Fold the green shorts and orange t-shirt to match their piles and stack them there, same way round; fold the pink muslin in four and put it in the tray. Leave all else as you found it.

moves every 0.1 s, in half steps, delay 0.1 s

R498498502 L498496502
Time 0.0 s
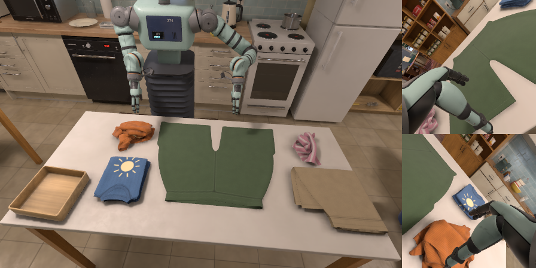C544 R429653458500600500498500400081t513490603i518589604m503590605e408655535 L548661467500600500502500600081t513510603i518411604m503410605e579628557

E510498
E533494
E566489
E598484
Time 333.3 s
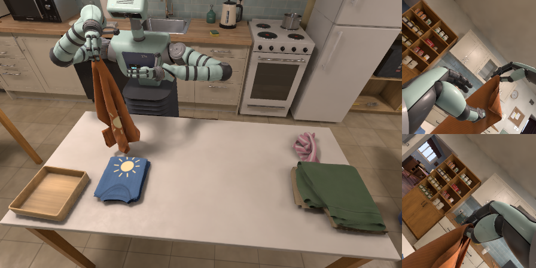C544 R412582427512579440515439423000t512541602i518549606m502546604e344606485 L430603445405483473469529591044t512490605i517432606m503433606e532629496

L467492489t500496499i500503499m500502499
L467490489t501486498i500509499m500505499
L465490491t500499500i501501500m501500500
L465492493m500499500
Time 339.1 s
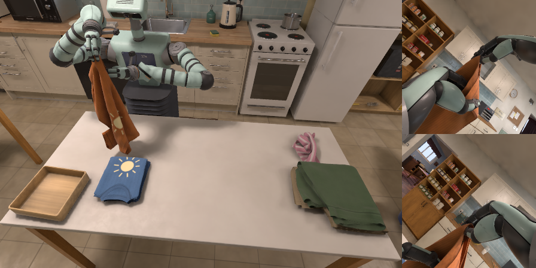C544 R412582427512579440515439423000t512541602i518549606m502547604e344606485 L406599437405483473469529591003t513466603i518453604m503448604e510630478

L500496502t501493498i500505499m500502500
Lt502483492i499513495m501505498
Lt504475486i499518491m501508497
L498496502i499519491
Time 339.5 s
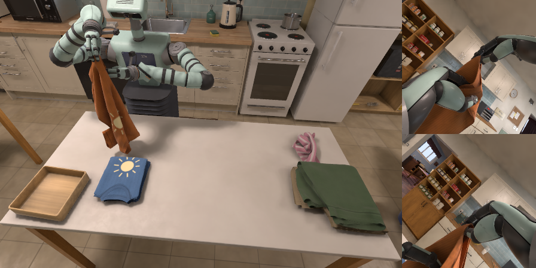C544 R412582427512579440515439423000t512541602i518549606m502546604e344606485 L406599437405483473469529591000t513464602i517453604m504452603e510630479

L498496500t504475486m500506498
Lt504474485i500520490
L500496502i499521490m500506497
L500496502m500506497
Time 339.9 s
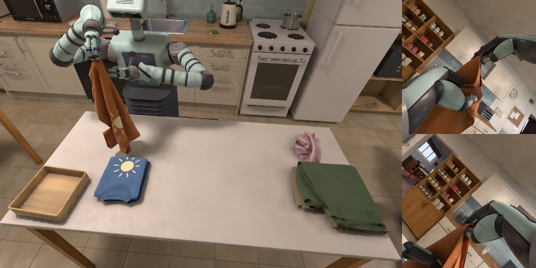C544 R412582427512579440515439423000t512541602i518549606m502547604e344606485 L406599437405483473469529591000t513464603i517453605m504454603e510630479

hold
Lt504473484i499521489m500507497
hold
hold
Li499522489
Lt504472484
hold
hold
Lm501507497
hold
Lt504471483i499523488
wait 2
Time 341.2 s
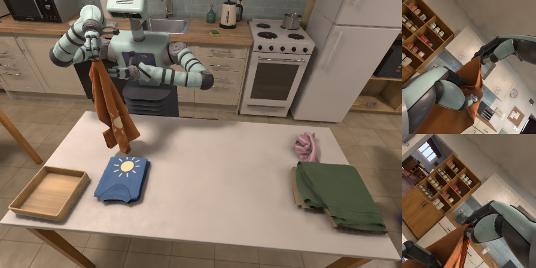C544 R412582427512579440515439423000t512541602i518549606m502547604e344606485 L406599437405483473469529591000t513464603i517454605m504455604e510630479

hold
R498496504t505522487i498478490m502493496 L500496504
R496494504t503506496i499491496m501502499 L501494506
R496492502t501482503i499509500m501514501 L501492506
R496492502t500470503i499518500m500516501 L501492506
R498492504t501468503i499520500m500519501 L501492506
